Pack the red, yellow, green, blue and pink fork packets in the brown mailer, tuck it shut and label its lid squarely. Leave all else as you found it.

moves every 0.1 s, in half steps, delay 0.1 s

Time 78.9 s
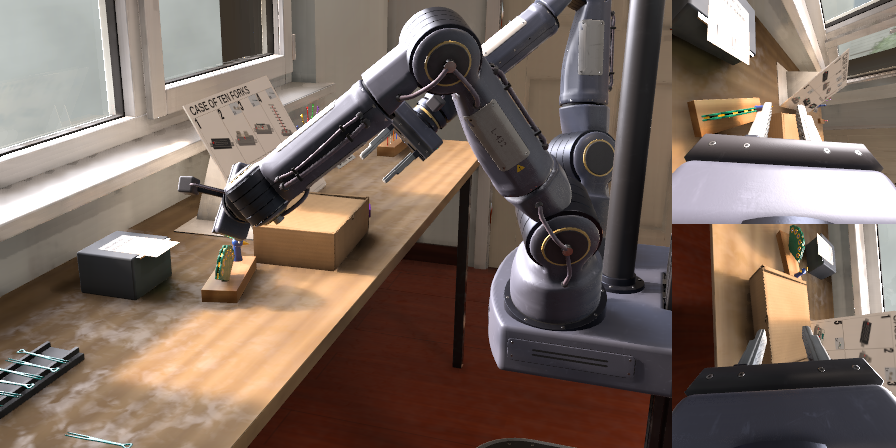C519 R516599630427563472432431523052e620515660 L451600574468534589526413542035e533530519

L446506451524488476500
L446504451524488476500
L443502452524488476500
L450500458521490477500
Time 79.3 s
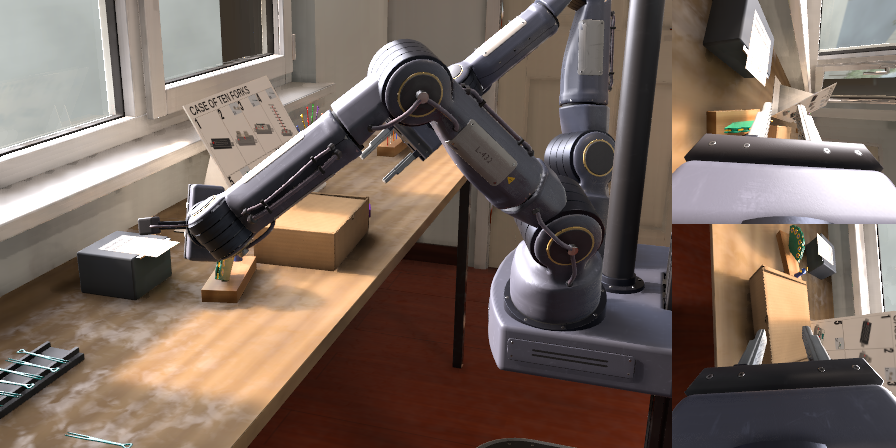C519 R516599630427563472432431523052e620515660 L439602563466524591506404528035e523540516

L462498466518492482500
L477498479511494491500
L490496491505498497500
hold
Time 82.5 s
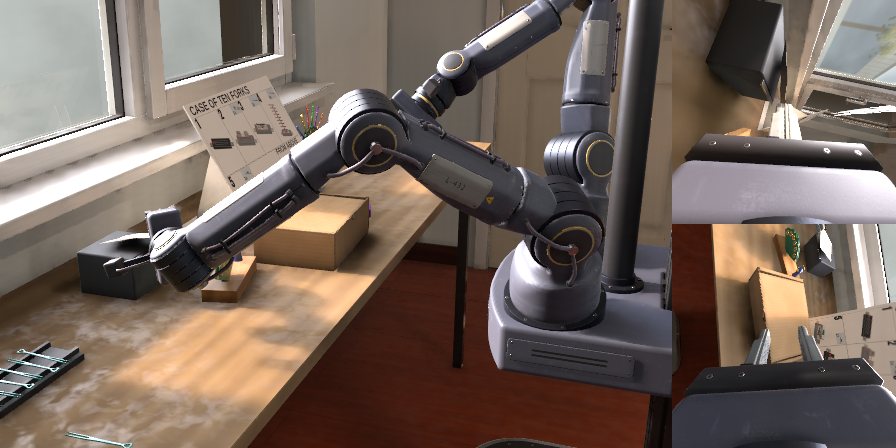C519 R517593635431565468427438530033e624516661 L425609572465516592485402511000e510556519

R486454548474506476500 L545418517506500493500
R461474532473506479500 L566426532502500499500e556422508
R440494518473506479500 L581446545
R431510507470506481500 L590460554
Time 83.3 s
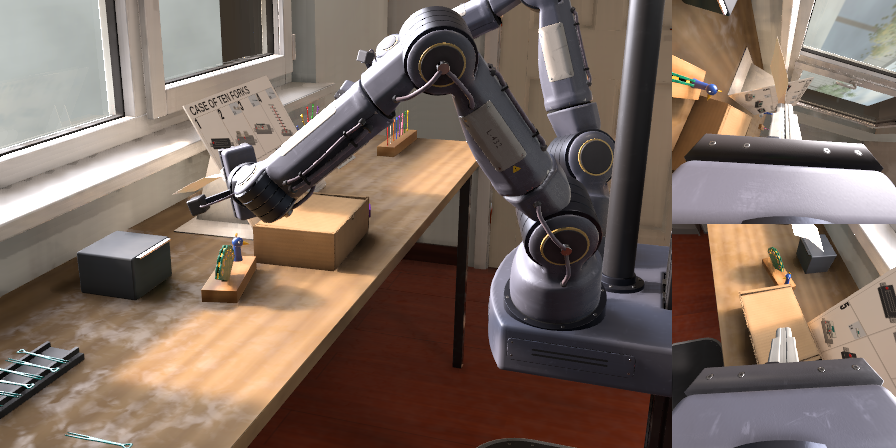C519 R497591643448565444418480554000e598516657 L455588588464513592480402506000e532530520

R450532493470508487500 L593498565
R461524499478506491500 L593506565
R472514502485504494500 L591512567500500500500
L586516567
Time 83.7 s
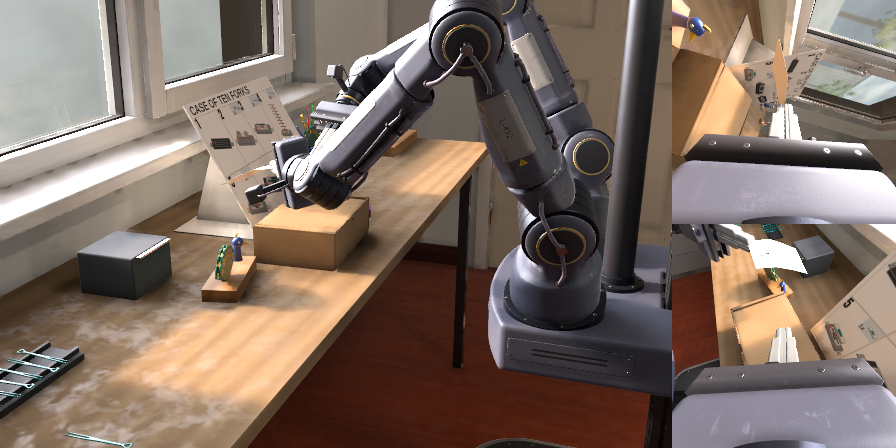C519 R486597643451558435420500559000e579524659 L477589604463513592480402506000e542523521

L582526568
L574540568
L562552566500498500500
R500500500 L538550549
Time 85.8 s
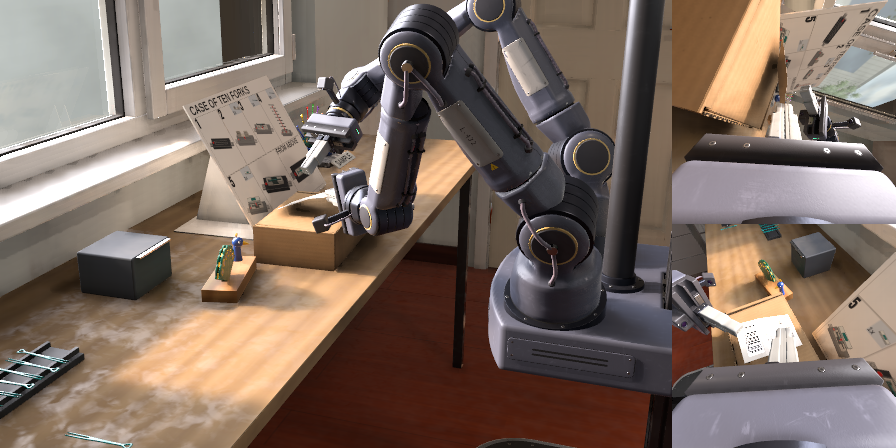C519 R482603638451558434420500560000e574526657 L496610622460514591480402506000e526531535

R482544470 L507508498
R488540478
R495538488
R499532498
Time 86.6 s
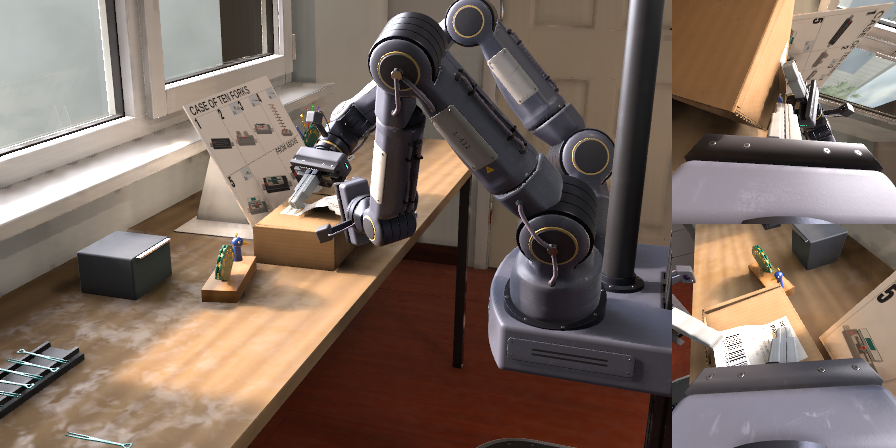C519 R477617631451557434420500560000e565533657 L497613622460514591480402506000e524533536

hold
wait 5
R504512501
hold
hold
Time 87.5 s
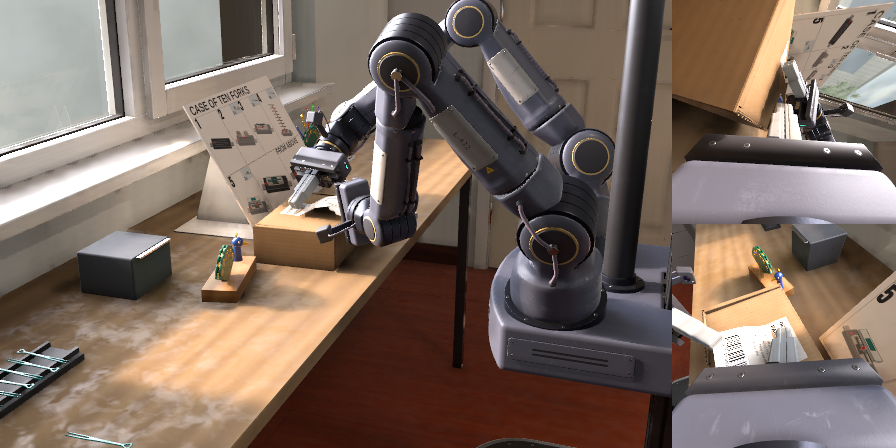C519 R477617631450556434420500560000e564533657 L497613622460514591480402506000e524534536

L501500502500500500514
L501500502500500500510
hold
hold
hold
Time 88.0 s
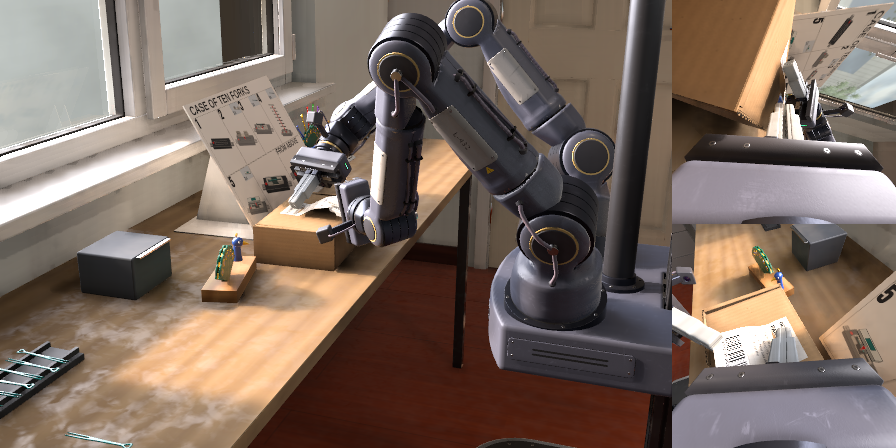C519 R477617631450556434420500560000e564533657 L497613622460514591480402506010e524534536

hold
L504496495
L506496487
L512494474
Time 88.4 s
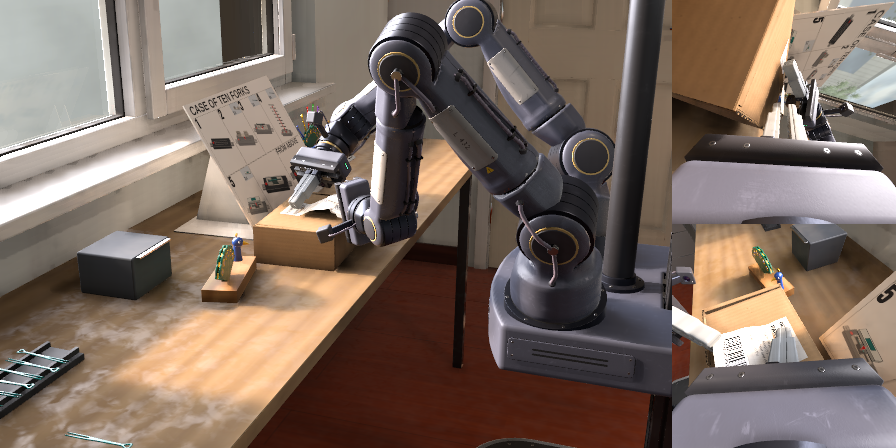C519 R477617631450556434420500560000e565533657 L497613622460514591480402506010e524534536

L521490458e521484479
L527484443500500500520e532476468
L523478438
L519468428
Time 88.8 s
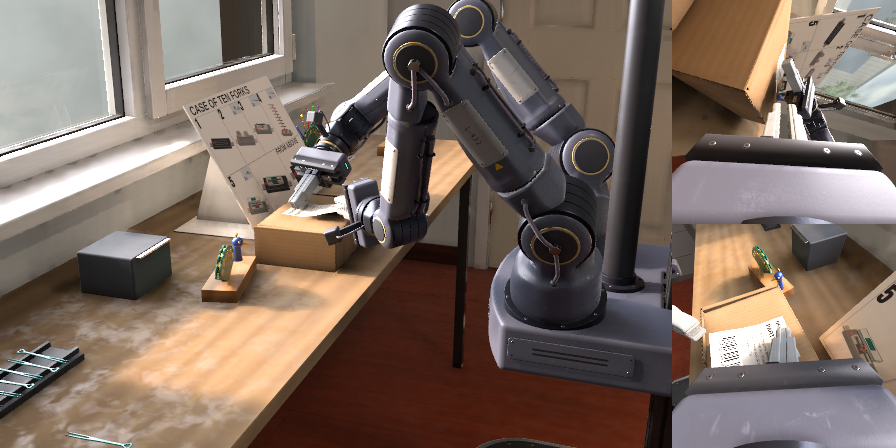C519 R477617631450556434420500560000e564533657 L501610612460514591480402506010e528530532

L518458420
R504506501 L515452413
R504496501 L513450414
R515486498 L513450414
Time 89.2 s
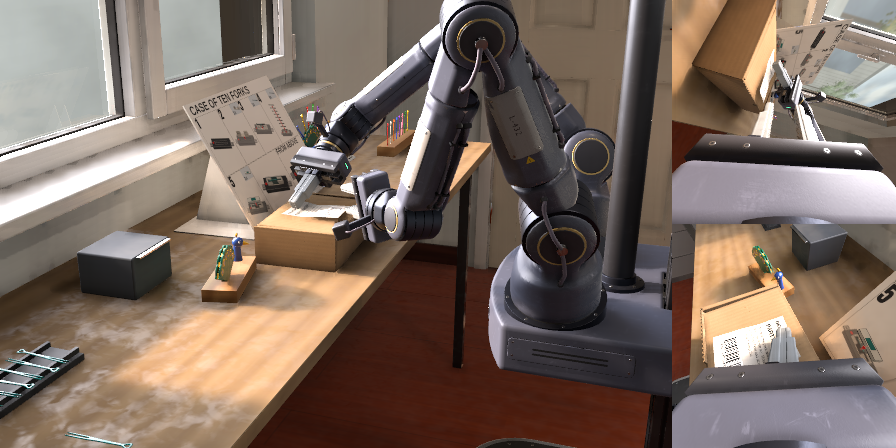C519 R478617631451557434420500560000e565533657 L504602595460514590480402506030e544522519

R536478490500498500500 L515450415
R548486487 L513456427500502500540
R543508490500500500500 L509468448500502500540
R527522493 L504482472500500500540
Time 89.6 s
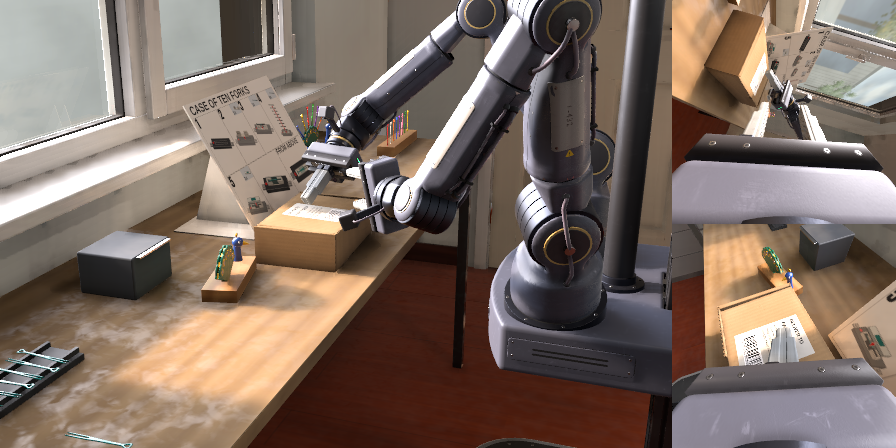C519 R485614629451557434419500559000e570529657 L506592578460514591480402506051e567517514

R513524498 L501492490500500500540
R504516499e491506495 L501496498501500502540
hold
R502506499 L502500501500500500500
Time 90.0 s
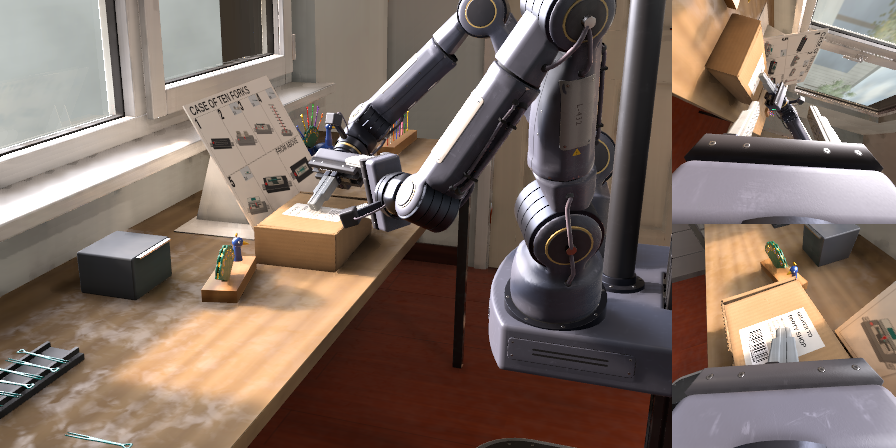C519 R487617629451556434419500559000e570529657 L507591576460513591480402506072e571516514

R502496501
R513486498
R534476491
R548486487
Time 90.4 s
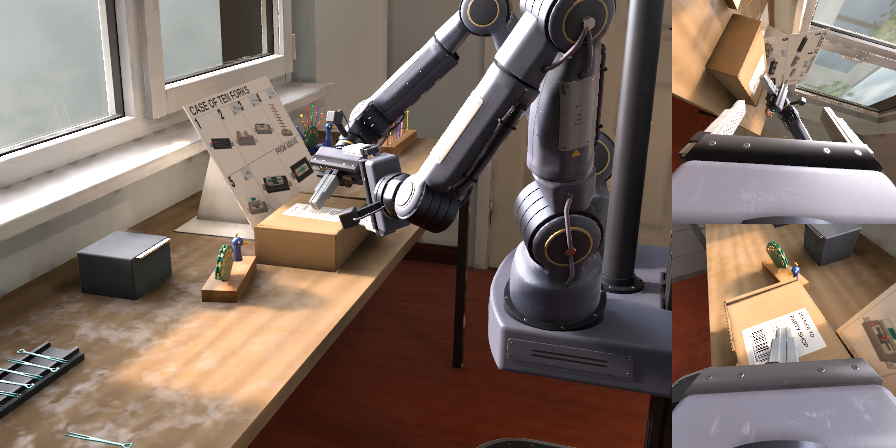C519 R488616628451557434420500559000e571528657 L506591576460514591480402506110e571516514

R543508488
R529522492
R513522498
R504514499
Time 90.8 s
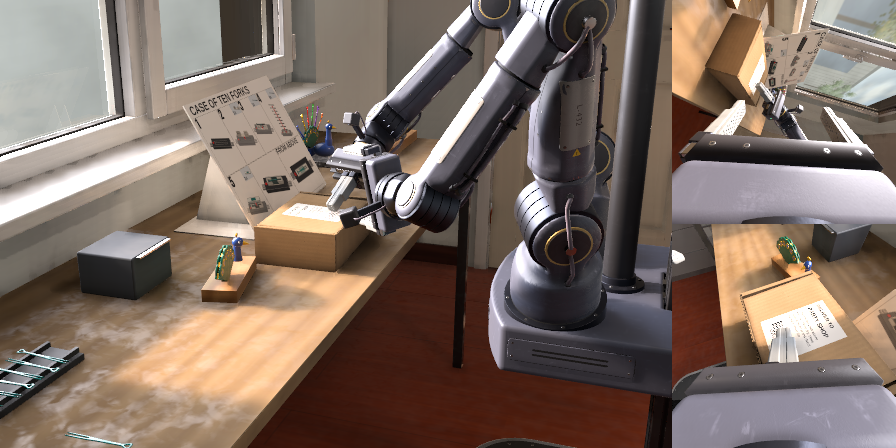C519 R496617626451557434420500559000e576525657 L506591576460514591480402506110e571516514

R502510501
R502502501
R502486501
R507458506502500499540
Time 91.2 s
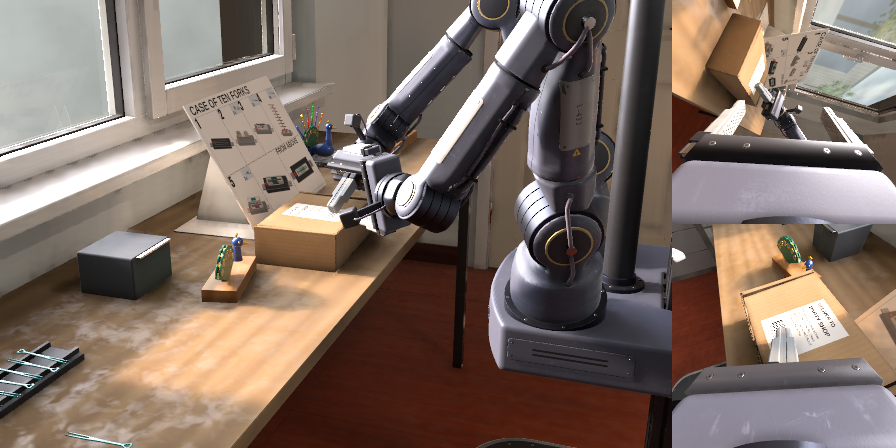C519 R496617626451557434419500559000e576525658 L506591576460514591480402506110e571516514

R514426517500500500540
R526412533500500500540
R534414546500500500540
R538418553500500500540
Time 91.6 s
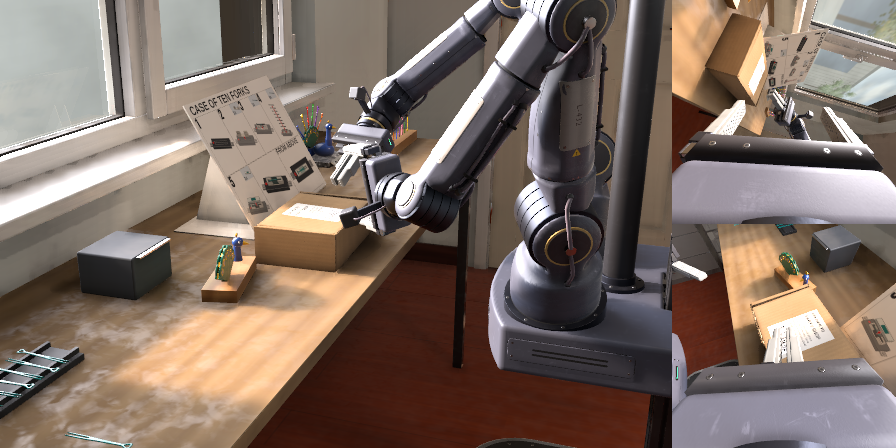C519 R500603631451557434420500559014e586520657 L506591576460514591480402506110e571516514

R538422553500500500540
R535432544500500500540
R526452531500500500540
R515470519500498500540
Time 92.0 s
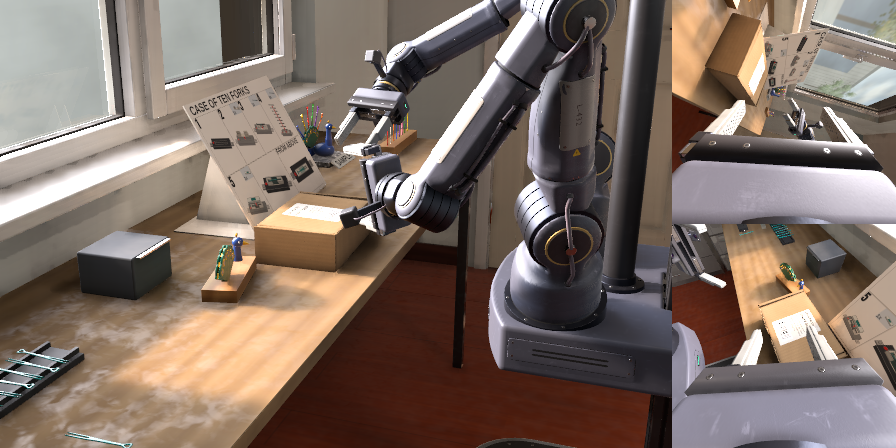C519 R507588641451557434420500560071e601516659 L507591576460514591480402506110e571516514

R506488508500498500532
R502496501500500500500
hold
hold
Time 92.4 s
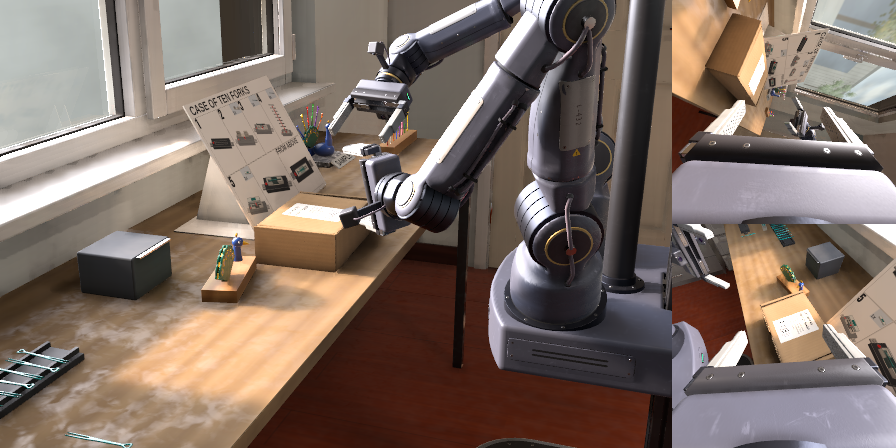C519 R508585642451557434420500559110e603516660 L506591576460514591480402506110e571516514

R502500501
hold
hold
hold
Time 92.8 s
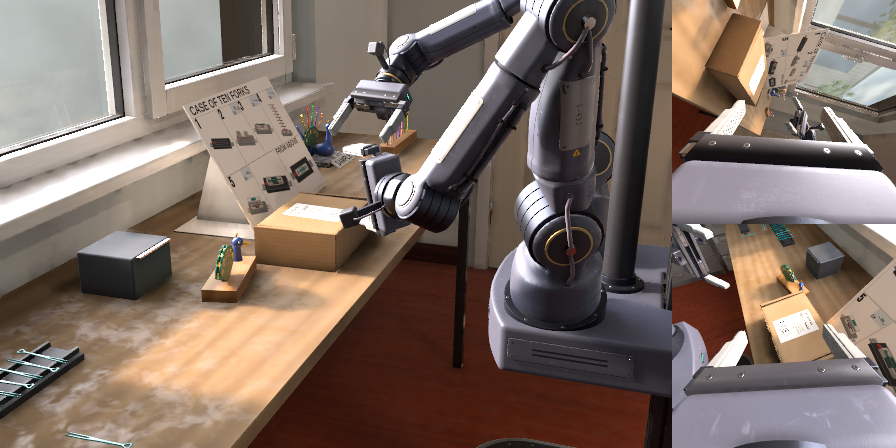C519 R508585643451557434420500559110e603516660 L506591576460514591480402506110e571516514

hold
hold
hold
hold
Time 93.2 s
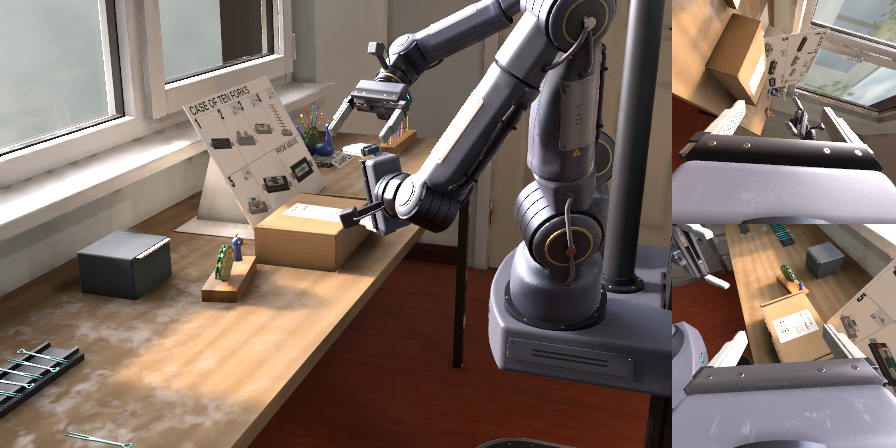C519 R508585643451557434420500559110e603516660 L506591576460514591480402506110e571516514

done
